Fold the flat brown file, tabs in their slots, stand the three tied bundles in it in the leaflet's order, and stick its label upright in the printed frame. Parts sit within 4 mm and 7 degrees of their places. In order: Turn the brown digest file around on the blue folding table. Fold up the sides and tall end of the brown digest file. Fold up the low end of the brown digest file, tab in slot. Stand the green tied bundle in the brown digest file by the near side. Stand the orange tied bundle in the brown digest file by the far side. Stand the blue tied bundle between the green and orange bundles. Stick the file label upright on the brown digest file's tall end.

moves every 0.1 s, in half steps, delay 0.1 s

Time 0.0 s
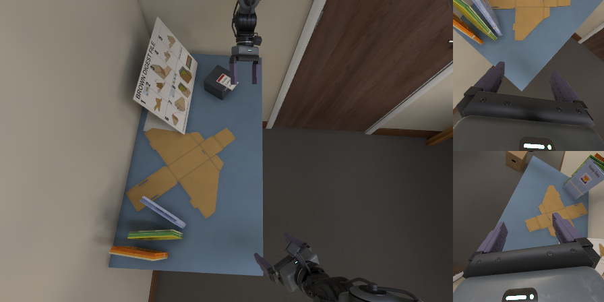C568 R524691397502562422416458465094e584605460 L536683252462582543586514549094e622578219

hold
B503504500
B511514500
B519525500
B522530500
B519525500
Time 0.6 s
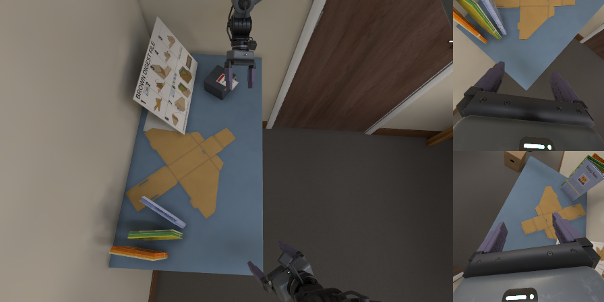C568 R516691388502562422416458465094e577605451 L529683243462582543586514549094e615578210

B510513500
hold
hold
hold
hold
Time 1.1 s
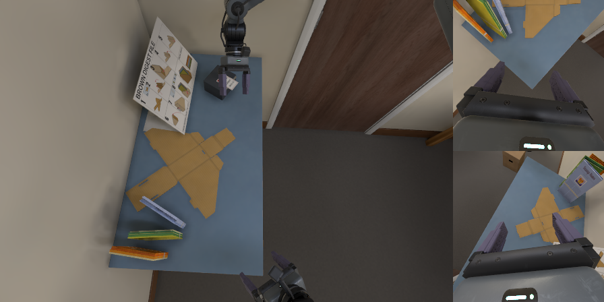C568 R513691385502562422416458464094e574605448 L526683240462582543586514549094e612578207

hold
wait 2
R499500497499498502500
R496500494500498506500
R492502491501496511500
R490502486499492516500
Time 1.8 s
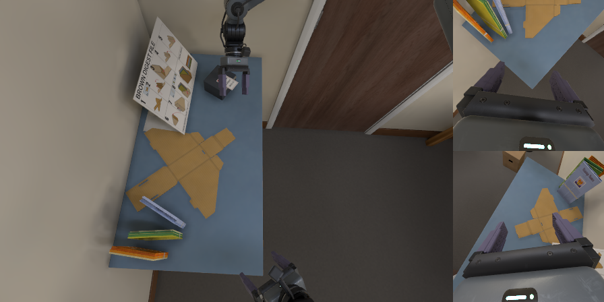C568 R513691385501562422418456463094e574605447 L526683240462582543586514549094e612578207

R486500479499490523500
R483502476500488527500e503510490
R481502473501486530500e501512484
R475500467499486535500e500510485
R472500464500484540500e502512486
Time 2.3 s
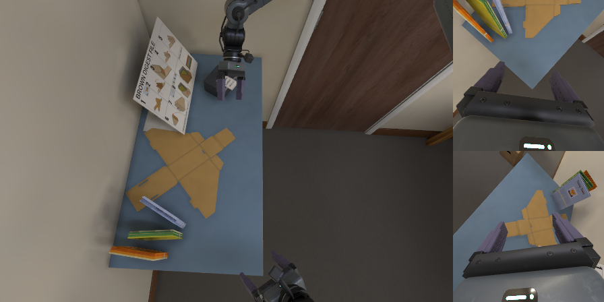C568 R508691378495562421436437455094e574607444 L526683240462582543586514549094e612578207

R472500462503482543500e503514484
R467496458504482547500e505514485
R463494457504482552500e505514483
R463492457508482555500e506516481
R460490454509482557500e507516479
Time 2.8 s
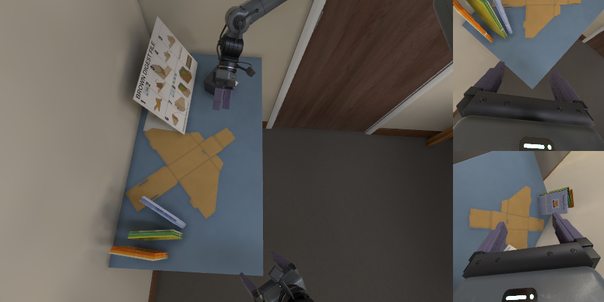C568 R499691367481559421479419445094e575611439 L526683240462582543586514549094e612578207

R458486455510482560500e505516478
R458484455514484561500e507520477
R455480456516486562500e510518476
R455478458518486561500e509518473
R453474462522488562500e509518473
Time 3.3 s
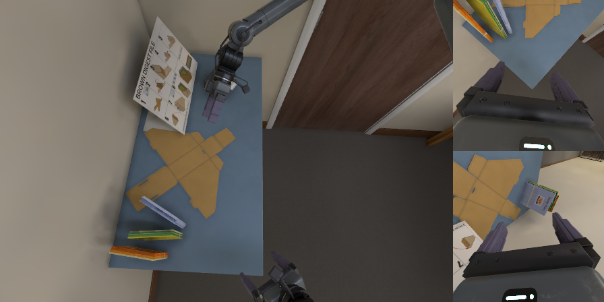C568 R487686354461552424534432435094e576615432 L526683240462582543586514549094e612578207

R454472466527490561500e512518475
R457472471529492560500e513518473
R457472478530496558500e513518473
R458470480533498555500e514518471
R461470485538498552500e514518471
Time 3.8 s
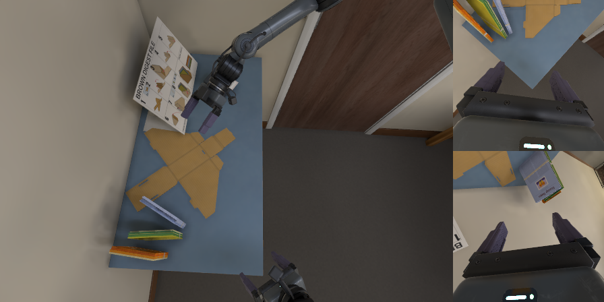C568 R474679346439544434566481427094e579620424 L526683240462582543586514549094e612578207

R462472494541500549500e515518471
R468476500541504543500e516516469
R471476505542506539500e516514469
R474478509544506533500e516514469
R479482514545506529500e515514471
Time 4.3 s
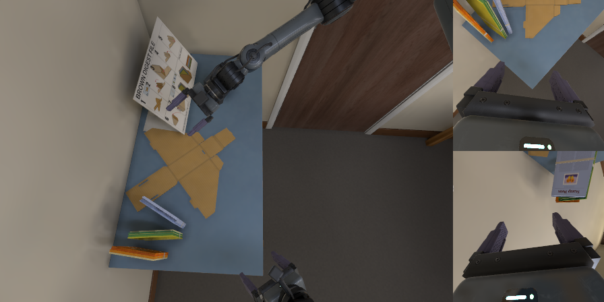C568 R465671346421538451561537430094e583624416 L526683240462582543586514549094e612578207

R483486520545506525500e515512471
R487490521544506518500e515510471
R491494522544506514500e515510473
R494496525543506512500e515510473
R498500525540506507500e515508473
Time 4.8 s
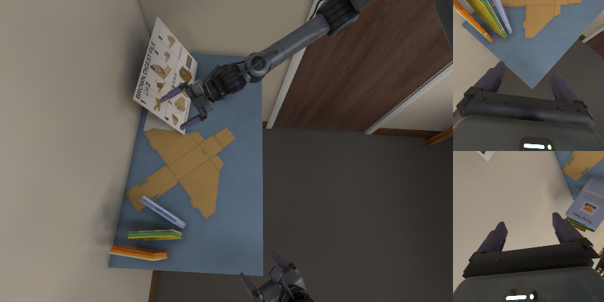C568 R461668352412539472548573452094e587627409 L526683240462582543586514549094e612578207

R500502525539506504500e512506476
R505504525535504501500e514506477
R507506525532504498500e513506479
R507508523530502497500e511504480
R510510522529502495500e510504482
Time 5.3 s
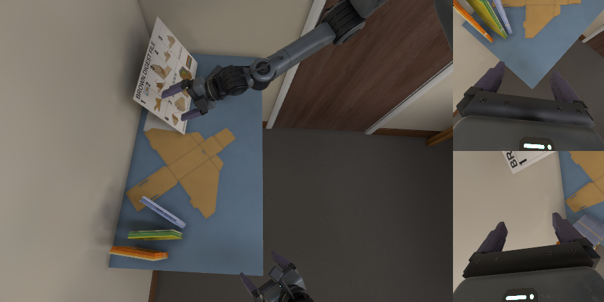C568 R462669359411545490546586478094e590628403 L526683240462582543586514549094e612578207

R511508518525502493500e509504484
R510508516521500494500e509502486
R510508516516500495500e508502488
R511508512514500494500e507502490
R508506509512500495500e505502491
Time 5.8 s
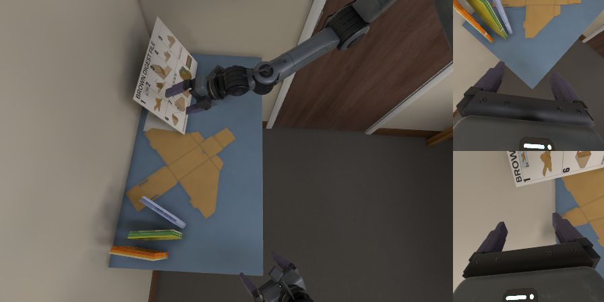C568 R465672364414551500551586497094e593629400 L526683240462582543586514549094e612578207

R504504508509500497500e502500492
R504504506505500497500
R503502503503500499500
hold
hold
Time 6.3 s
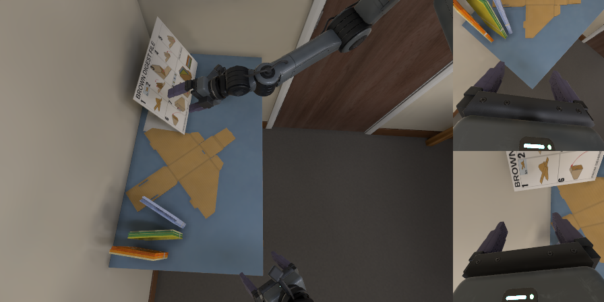C568 R466673365415553503553585502094e593629399 L526683240462582543586514549094e612578207

hold
R500500500500500500460 L489508509500494500500
R500500500500500500460 L476516517501488503500
R500500500500500500460 L467522525503486505500
L462524528501484504500
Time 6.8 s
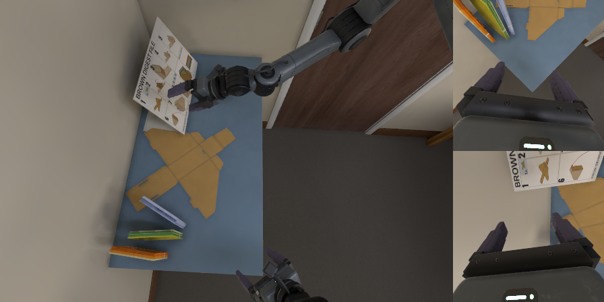C568 R466673365415553503553585502073e593629399 L521687244457581540581515557094e611584209

R500500500500500500460 L455524534501480503500
R499500502500500500460 L451524541503478503500
R500500500500500500460 L447522546504478506500
R500500500500500500463 L444520551504476506500
L442518557504476506500
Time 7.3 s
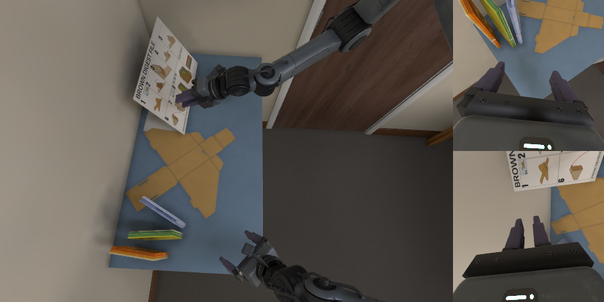C568 R466673365415553503553585502008e593629399 L508692255447578534568515572094e607598217

L440516563504476506500
L439510566504474506500
L439504573504474506500
L440500577507476504500
L441494580507476504500
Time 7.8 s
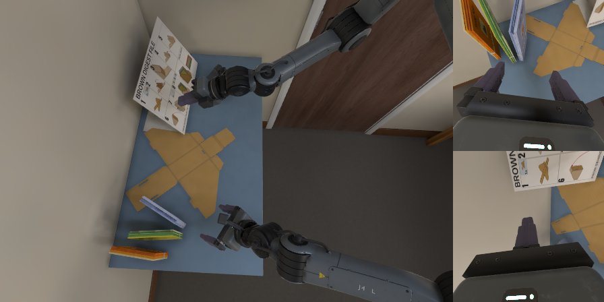C568 R466673365415553503553585502000e593629399 L491695275437573524549513586094e599612231

L442488582506476506500
L444484583506476506500
L446478583508478507500e471536571
L450472583509478505500
L457470583507480504500
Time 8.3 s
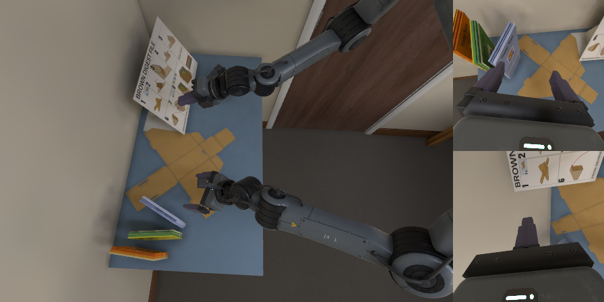C568 R466673365415553503553585502000e593629399 L476690298429569515527508596094e590622250

L460466580506482506500
L466464573506482506500
L471464571506482506500
L475464565506484506500
L479466560506488506500
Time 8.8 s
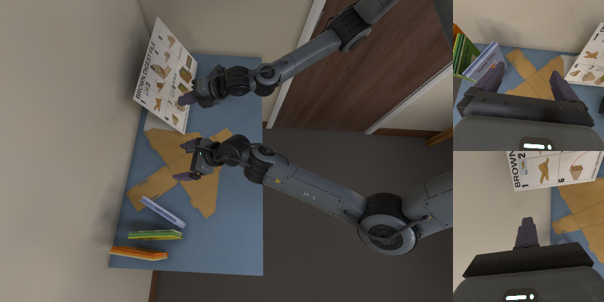C568 R466673365415553503553585502000e593629399 L467680319423564506511503599094e582625266

L482468549504490506500
L487474540503490503500e488502538
L494484525
R500500500
hold
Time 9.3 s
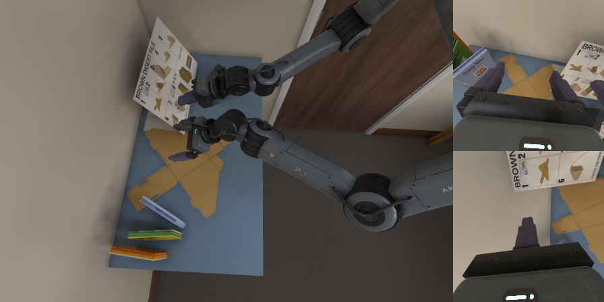C568 R466673365415553503553585502000e593630399 L464674328422562503504500600094e579625273

hold
hold
R500504500 L500506500
R500514500e501512498 L500514500e501512498
R500522500e501526498 L500522500502500501500e501526498
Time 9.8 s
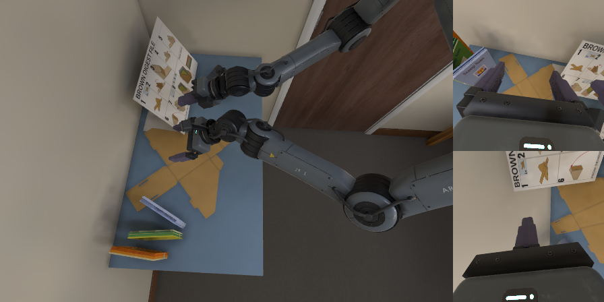C568 R466674365415553503553585502000e593630399 L464676328421562503504500600094e579626273

R502532501e500534500 L501530498e501534498
R500538500e500536500 L500538500e500536500
R500546500e498538499 L500546500e499540502
R500550500e499540497 L500550500e501542504
R500544500e499540497 L500546500e499540502
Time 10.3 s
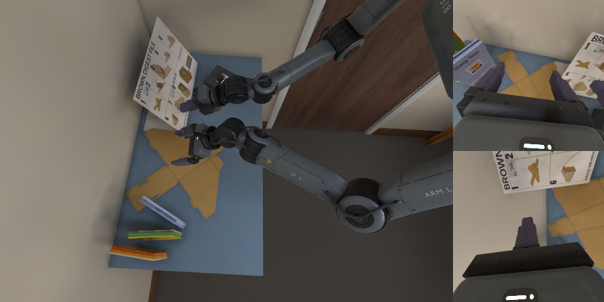C568 R466686365415553503553585502000e593641398 L464687327421562504504500600094e579636274

R500538500e500540500 L500538500e500540500
R500538500e500540500 L500536500e500540500
R500540500e500540500 L500540500e500540500
R500542500e498540499 L500542500e500540500
R500540500e500540500 L500540500e500540500
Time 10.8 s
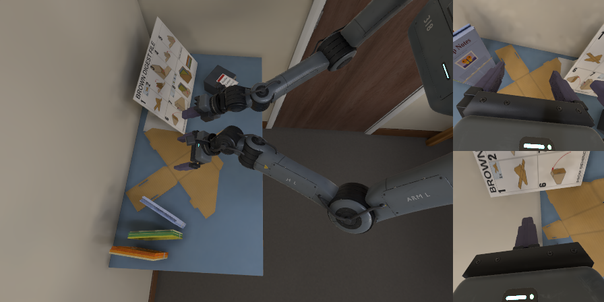C568 R466697365415553503553585502000e593652398 L464699327421562504504500600094e579647274

R500536500e500540500 L500536500e500540500
R500538500e500540500 L500540500e500540500
R500540500e500540500 L500540500e498540499
R500540500e500540500 L500540500e498540499
R500538500e500540500 L500538500e500540500
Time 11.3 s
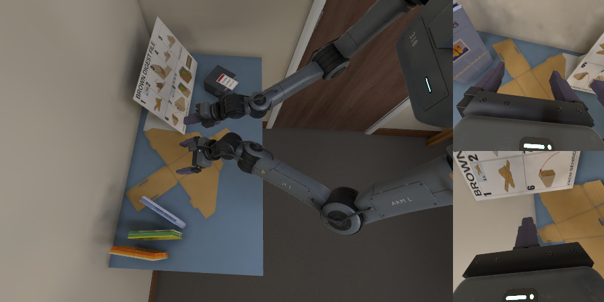C568 R466709365415553503553585502000e593663398 L464711327421562503504500600094e579659274

R500540500e500540500 L500540500e500540500
R500542500e500540500 L500542500e500540500
R500540500e498540499 L500540500e500540500
R500540500e500540500 L500538500e500540500
R500538500e500540500 L500538500e500540500
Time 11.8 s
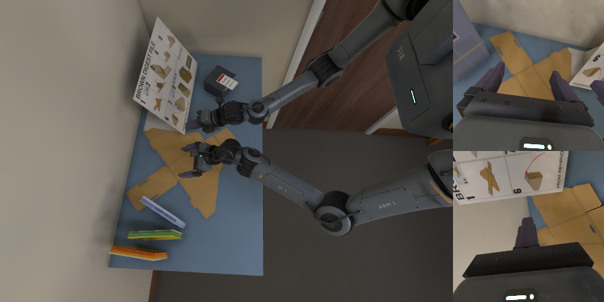C568 R466719365415553503553585502000e593674398 L464721327421562504504500600094e579670274

R500538500e500540500 L500540500e500540500
R500540500e500540500 L500540500e500540500
R500540500e500540500 L500538500e500540500
R500540500e500540500 L500540500e500540500
R500536500e500540500 L500538500e500540500
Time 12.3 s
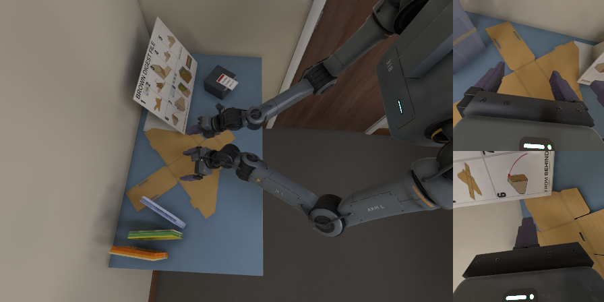C568 R466730365415553503553585502000e593685398 L464732327421562504504500600094e579681274

R500530500e499540502 L500532500e501540498
R500522500e501536503 L500522500e499534496
R500512500e500520500 L500512500e499518497
R500506500
hold
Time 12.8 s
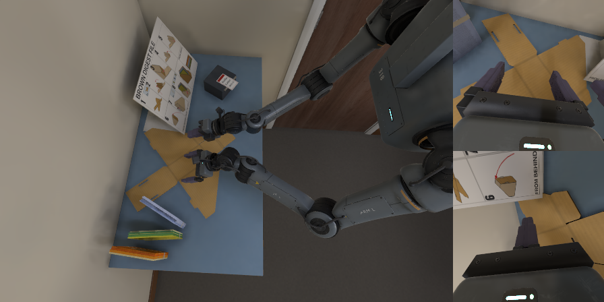C568 R466735365415553503553585502000e593692399 L464737327421562503504500600094e579688273

L500502500
hold
hold
R482512503 L500516500
R462526507 L500532500
R453530510 L497540501
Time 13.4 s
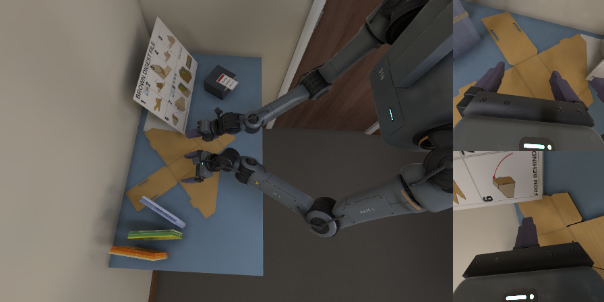C568 R462738366415553503553585502000e589690397 L464741327421562503504500600094e579688274

R453532510500502500500 L497542501
R460532508 L502540501498500499500
R469526505 L503536499
R477524505 L500530500
R481518507 L500526500
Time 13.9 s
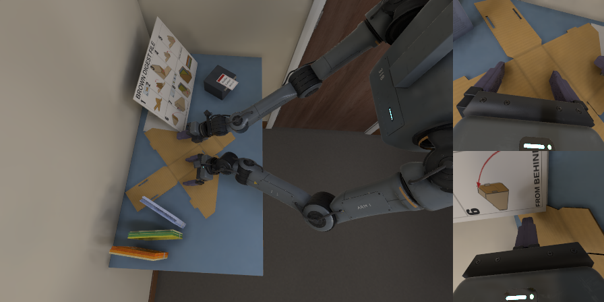C568 R452746368415553504553585501000e575677391 L463750328421561503504500600094e578688278

R489512507 L505532497
R498510512 L512538495
R504508514 L518540497
R504506514
R506504514
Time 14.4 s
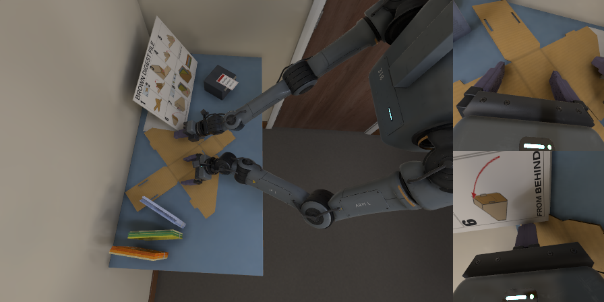C568 R449747370415553503553585501000e570672390 L462750328419559503504500600094e578688280

R506504521
R504504527
R504504533
R505504537
R504504539
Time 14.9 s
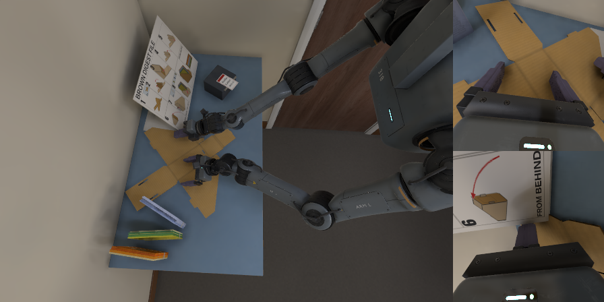C568 R449747372415553502553585501000e572676393 L462750327419558503504500600094e578688279

R504504535
R504504533
R505504531 L517540499
hold
R504506527
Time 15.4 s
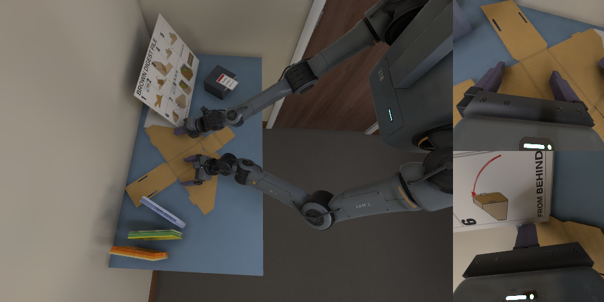C568 R449747374415553502553585501000e573677395 L462750328419558504504499600094e578688279

hold
hold
hold
hold
hold
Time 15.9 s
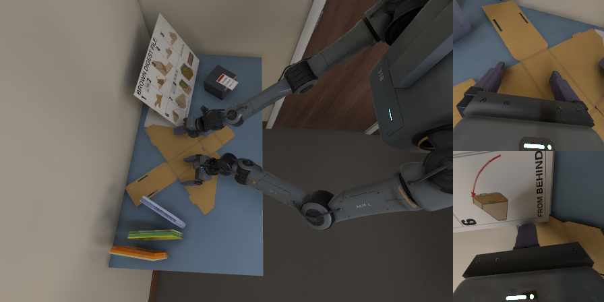C568 R449747374415553503553585501000e573677395 L462750328419558504504499600094e578688279

hold
hold
hold
hold
hold
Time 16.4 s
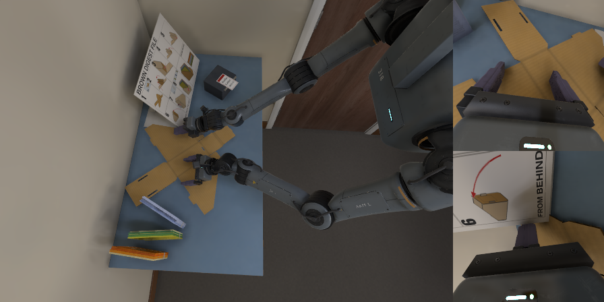C568 R449747375415553503553585501000e573677395 L462750327419559504504500600094e578688279

hold
hold
hold
hold
hold
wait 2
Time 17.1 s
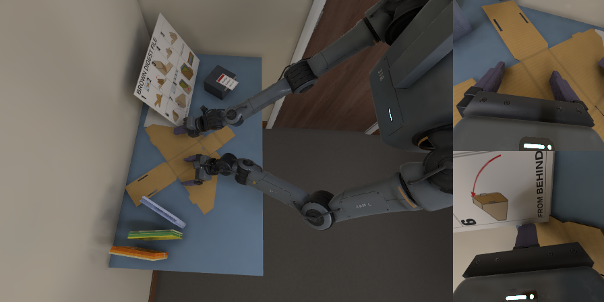C568 R449747375415553503553585501000e573677395 L462750328419558504504500600094e578688279

hold
hold
hold
hold
hold
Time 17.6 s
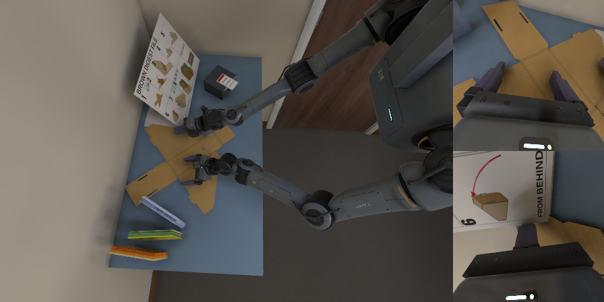C568 R449747375415553503553585501000e573677395 L462750328419558504504499600094e578688279

hold
hold
hold
hold
hold
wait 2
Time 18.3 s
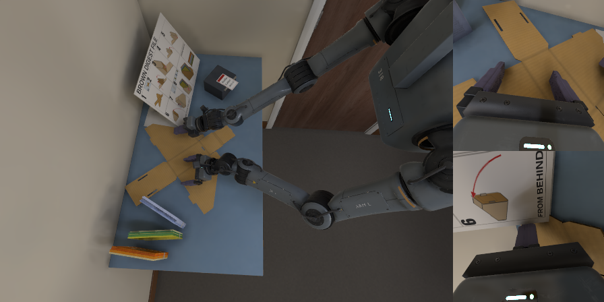C568 R449747375415553503553585501000e573677395 L462750328419559504504499600094e578688279

hold
hold
L517540499499500491500
L518540497
hold
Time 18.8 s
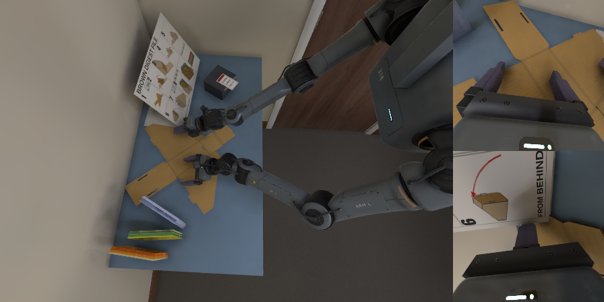C568 R449747375415553503553585501000e573677395 L461750328419558503504500600094e578688280

hold
hold
hold
hold
hold
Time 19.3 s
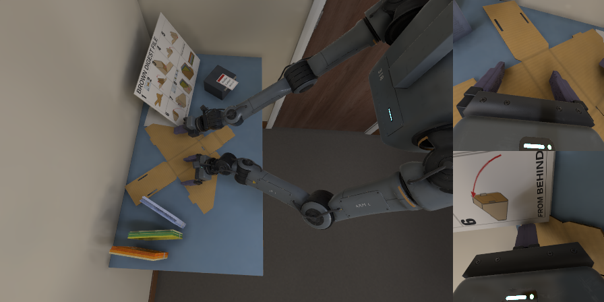C568 R449747375415553503553585501000e573677395 L461750328419559503504500600094e578688280

hold
hold
hold
hold
hold
hold
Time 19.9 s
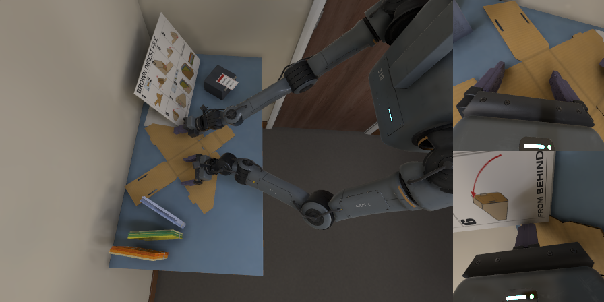C568 R449747375415553503553585501000e573677395 L462750328419558503504500600094e578688280

hold
hold
hold
hold
hold
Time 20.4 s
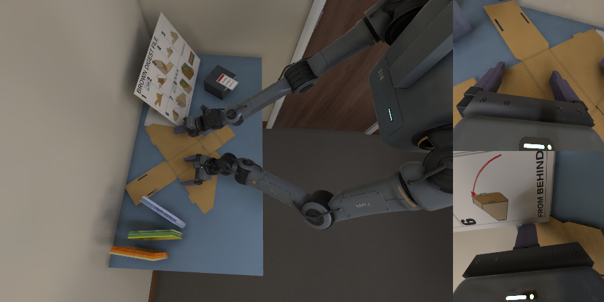C568 R449747375415553503553585501000e573677395 L462750328419558503504500600094e578688280

hold
hold
hold
hold
hold
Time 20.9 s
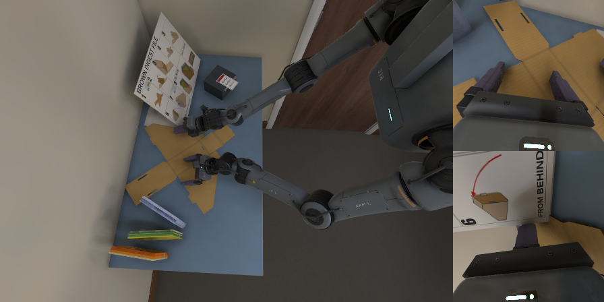C568 R449747376415553503553585501000e573677395 L462750328419558504504499600094e578688279

hold
hold
hold
hold
hold
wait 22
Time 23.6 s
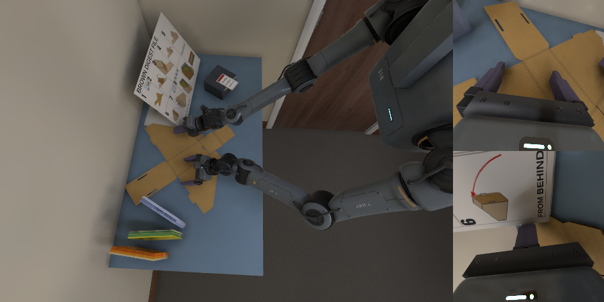C568 R449747376415553503553585501000e573677395 L462750328418558504504499600094e578688279

hold
hold
hold
hold
hold
